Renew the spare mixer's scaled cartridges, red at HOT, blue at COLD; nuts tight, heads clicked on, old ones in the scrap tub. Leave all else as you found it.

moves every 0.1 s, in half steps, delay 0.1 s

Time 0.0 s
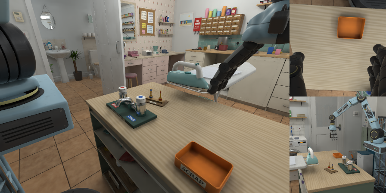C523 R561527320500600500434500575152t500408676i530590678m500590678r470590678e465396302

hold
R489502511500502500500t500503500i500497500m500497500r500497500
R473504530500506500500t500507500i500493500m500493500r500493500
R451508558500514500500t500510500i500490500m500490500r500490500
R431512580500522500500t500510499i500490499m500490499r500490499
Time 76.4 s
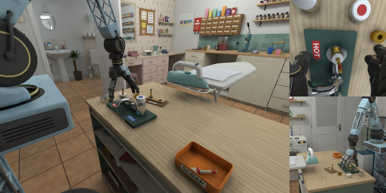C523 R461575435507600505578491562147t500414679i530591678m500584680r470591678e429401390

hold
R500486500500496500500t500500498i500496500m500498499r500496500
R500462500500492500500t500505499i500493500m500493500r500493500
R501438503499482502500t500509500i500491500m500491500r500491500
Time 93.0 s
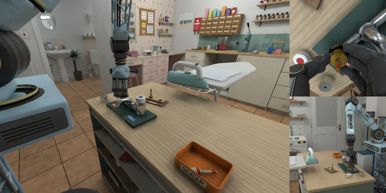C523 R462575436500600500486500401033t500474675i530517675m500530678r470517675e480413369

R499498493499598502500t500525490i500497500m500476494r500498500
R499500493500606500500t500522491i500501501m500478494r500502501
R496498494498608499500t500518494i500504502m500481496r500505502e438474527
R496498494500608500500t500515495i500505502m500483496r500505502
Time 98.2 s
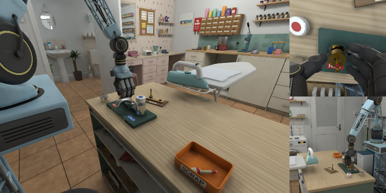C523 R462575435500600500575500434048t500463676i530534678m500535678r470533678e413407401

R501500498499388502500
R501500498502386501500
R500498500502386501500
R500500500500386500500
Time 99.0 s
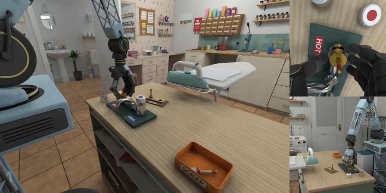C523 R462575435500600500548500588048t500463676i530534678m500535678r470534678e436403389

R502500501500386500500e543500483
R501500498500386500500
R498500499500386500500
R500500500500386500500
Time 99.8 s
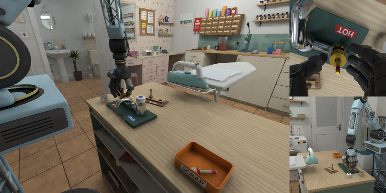C523 R462575435500600500411500546048t500463676i530534678m500535678r470534678e453404382

R500500500502388501500
R499500502502390501500
R500500500500390500500
R500500500500390500500
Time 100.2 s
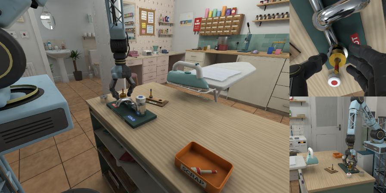C523 R462575435500600500406500465048t500463676i530534678m500535678r470534678e463406377

R500500500500392500500
R500500500502394501500
R500500500502406501500
R500500500500422500500
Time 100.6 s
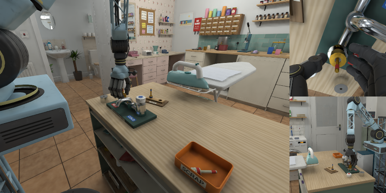C523 R462575435500600500466500406048t500463676i530534678m500535678r470534678e477411370

R499500502500446500500
R499500502500476500500
hold
hold
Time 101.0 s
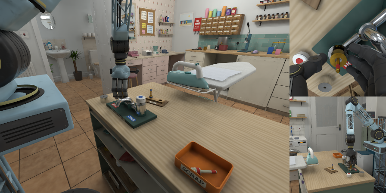C523 R462575435500600500490500400048t500463676i530534678m500535678r470534678e480413369

hold
R501500498500496500500t500504500i500497500m500496500r500497500
R499500497500492500500t500507500i500494500m500492500r500493500
R500500500500492500500t500510500i500490500m500490500r500490500
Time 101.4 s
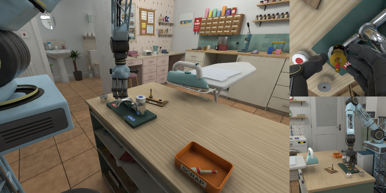C523 R462575435500600500493500400041t500466676i530531678m500531678r470531678e480413368

R500500500t500505500i500496500m500494500r500495500
Rt500500499i500495500m500500499r500495500
R500500500500506500500t500507498i500498499m500494498r500498499
R500502500500526500500t500521492i500491497m500487496r500491497
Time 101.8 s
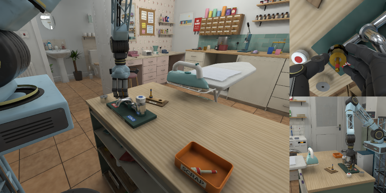C523 R462575435500600500494500400037t500469676i530525678m500530679r470524678e481413368

R500500500500550500500t500533486i500486495m500480494r500486495
R501500498500576500500t500534485i500486495m500478493r500486495
R500500496500596500500t500530487i500491497m500477493r500492497
R499498493500604500500t500526489i500498500r500498500
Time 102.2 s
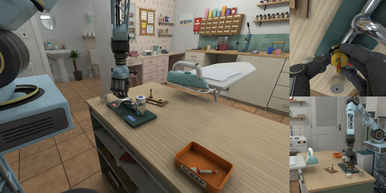C523 R462576436500600500445500416033t500475675i530510672m500531678r470510672e474410372

R497498492500606500500t500522492i500502502m500480495r500502502
R497498492500608500500t500518494i500505503m500482496r500505503
R496498494500610500500t500516495i500505502m500483497r500505502e440480526
R496500494500612500500t500514495i500505501m500485496r500505501
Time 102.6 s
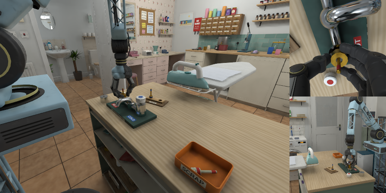C523 R463575435500600500405500470034t500474675i530513675m500531679r470513675e467407375

R495500496498612499500t500513496i500504501m500486497r500504501
R495500496498612499500t500512496i500503501m500485496
R494500498500610500500
R494500498500610500500
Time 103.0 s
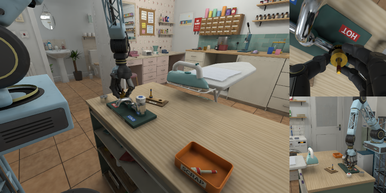C523 R462575435500600500413500548034t500473676i530518676m500530679r470517676e456404380

R496500499500612500500
R496500500498612499500t500514495
R497500501498610499500
R497500501500610500500
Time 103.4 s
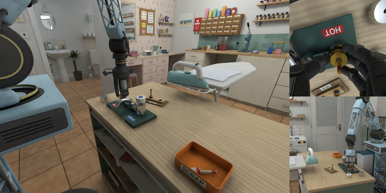C523 R462575434500600500484500599034t500473676i530518676m500530679r470517676e444403386

R497500501500612500500
R499500504500612500500
R499500504500612500500
R501500503500612500500
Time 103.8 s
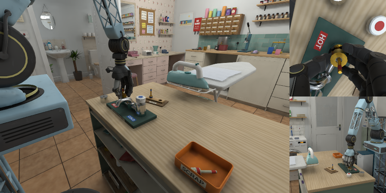C523 R462576434500600500561500579034t500473675i530518676m500530679r470517676e435403390

R501500503500612500500t500515495i500499500m500484496r500499500
R501500503500612500500e447508526
R503500503500612500500
R503500503500610500500
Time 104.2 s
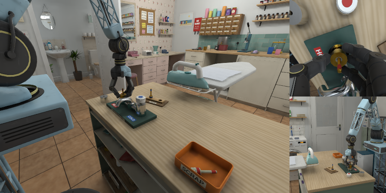C523 R461576435500600500598500520034t500473676i530517676m500530679r470517676e428404394

R504500501500610500500m500485496
R504500501500596500500
R504500500500576500500
R504500500500564500500t500514496i500501500r500501500
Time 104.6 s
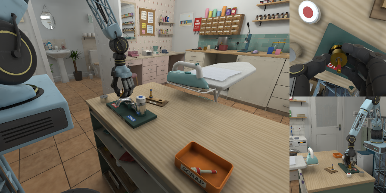C523 R461576435500600501584501445034t500473676i530517676m500530679r470516676e416406399

R504500500498562499500
R504500500498564499500t500514496m500486496
R503500497500564500500
R503500497500562500500
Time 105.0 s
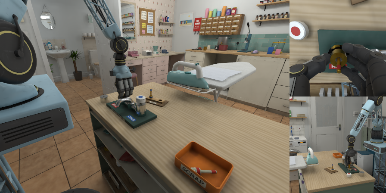C523 R461576435500600500556500417034t500472676i530518676m500530679r470517676e411408402

R503500497500560500500
R503500497500542500500
R503500497500520500500
hold
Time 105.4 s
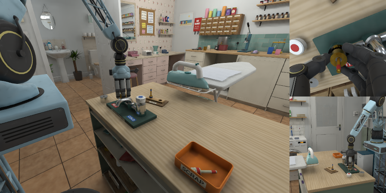C523 R461576436499600500524500403034t500472676i530518676m500530679r470517676e407410404

hold
R503500497500514500500
R503500497500530500500
R501500496500536500500
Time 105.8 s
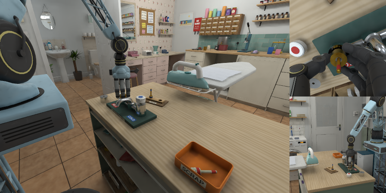C523 R462576436499600500514500401034t500472676i530518676m500530679r470517676e405410405

R501500496500534500500
R501500496498522499500
hold
hold
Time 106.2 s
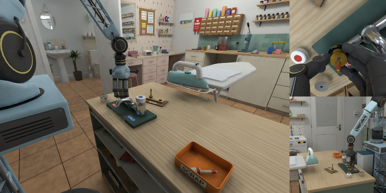C523 R462576436500600500498500400034t500473676i530518676m500530679r470517676e403412406

R501500496500502500500t500512496i500501500m500487497r500501500
Rt500509497m500490498
R501502496t500503499i500501500m500497499r500501500
R501504496t500499500i500499500m500500499r500499500
Ri500501500m500501500r500501500
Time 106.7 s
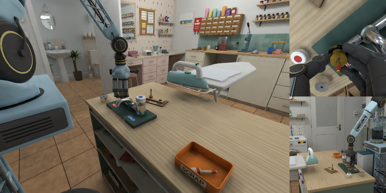C523 R462576436500600500498500400035t500472676i530519676m500530679r470518676e402412406

R499500497m500501500
R499478497t500500499i500502500m500501500r500502500e487490488
R501454498t500498500i500503500m500503500r500503500e479478472
R501430498t500494500i500510501m500506500r500510501e473466455
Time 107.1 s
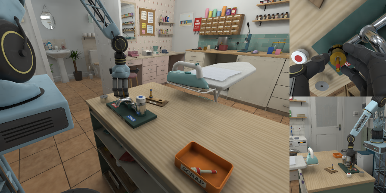C523 R462573435500600500497500400038t500470676i530520676m500531678r470519676e402411405

R500424500500498500500t500491500i500514502m500509500r500515502e471464448
R487438506500484500500t500489500i500516502m500510500r500517502
R474460511500464500500t500489500i500515501m500511500r500515501
R458482518500436500500t500488500i500514500m500511500r500514500
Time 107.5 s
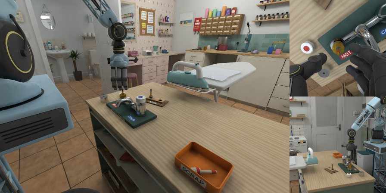C523 R459559436500600501510501400060t500459676i530537678m500543678r470537678e396402393

R444494523500412500500t500488500i500513500m500511500r500513500
R439502523500398500500t500488500i500512500m500511500r500512500
R440504521500394500500t500490500i500509500m500509500r500510500
R444506521500396500500i500506500m500504500
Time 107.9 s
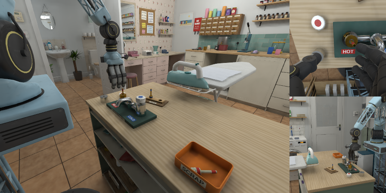C523 R449558440500600500565500424083t500448676i530551678m500554679r470551678e398399389

R447508520500396500500
R449516520500396500500m500498500
R451524519499396502500e519504512
R454536518499396502500e522512522
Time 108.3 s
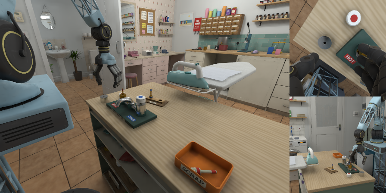C523 R437561445501600500600499491090t500443676i530555678m500556679r470555678e401398387

R457544517501400503500e525516529
R462548513502416501500e526518532
R470544510502438501500e522520532
R483526506500466500500e514514519
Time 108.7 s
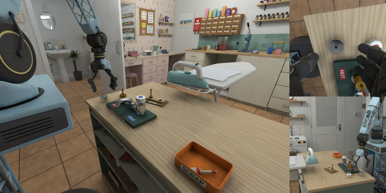C523 R429570448500600500583500556089t500443676i530555678m500555679r470555678e406401393

R495508502e509504506
Re504500500
R501500498501502503500
hold
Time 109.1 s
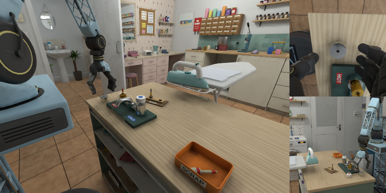C523 R427572449500600500577500563089t500443676i530555678m500555679r470555678e407403395

hold
R502518501t500501500i500499500r500498500
R502538501t500505500i500495500m500496500r500495500
R502552501t500508500i500492500m500492500r500491500
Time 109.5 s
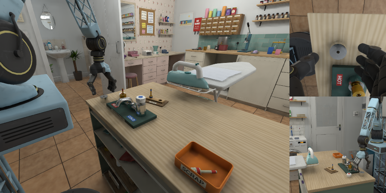C523 R428576449500600500578500563087t500444676i530554678m500555679r470553678e409405398

R501554498t500511500i500489500m500489500r500489500
R501544498t500511500i500489500m500489500r500489500
R500532500t500511500i500488500m500489500r500489500
R498516499t500512500i500488500m500489500r500488500
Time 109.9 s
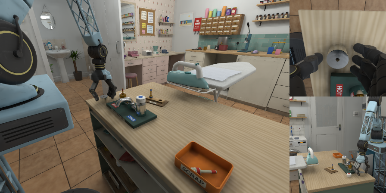C523 R428586449499600500578500563063t500456676i530541678m500542679r470540678e412411405

Rt500503500i500499500m500498500r500499500
Rt500505499i500498499m500497499r500498500
Rt500502500i500498500m500497500r500498500
Rt500506500i500495500m500494500r500495500
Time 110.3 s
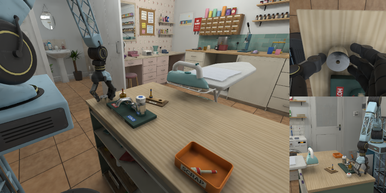C523 R428587449500600500578500563052t500462676i530536678m500537678r470536678e412411406

Ri500495500m500495500
Rt500504499i500499500m500498499r500499500
Rt500508497i500498499m500496498r500498499
Rt500511497i500497499m500494498r500497499
